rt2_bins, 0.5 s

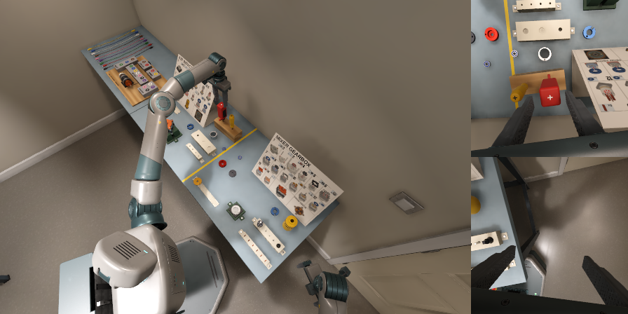R 602 -239 163, 0 0 -100, 0 -100 0, 128. L 559 738 252, 0 0 -100, -43 90 0, 60. Base. Camera 342 -123 1173, 16 46 -87, 94 -34 -1

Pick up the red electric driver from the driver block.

0 128 128 128 128 128 128 0 129 129 87 129 129 125 135 128 128 128
